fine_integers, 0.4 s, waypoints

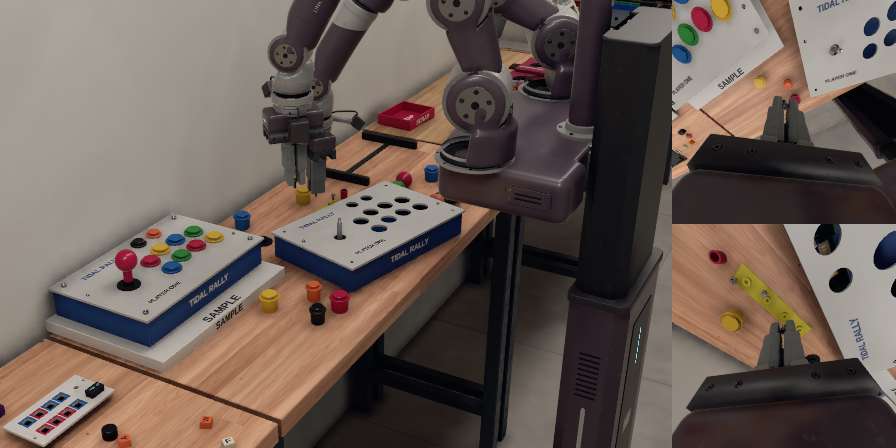R 476 15 79, 1 1 -100, -82 57 0, 8. L 351 284 230, 0 -1 -100, -68 -74 0, 8. Base. Camera -485 1558 893, 46 -77 -44, -86 -51 -1
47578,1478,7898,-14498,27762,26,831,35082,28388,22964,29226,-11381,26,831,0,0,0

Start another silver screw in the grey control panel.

44623,-3616,12147,-19362,24729,-35,0,35077,28440,22989,29233,-11384,29,0,-32,-15,1
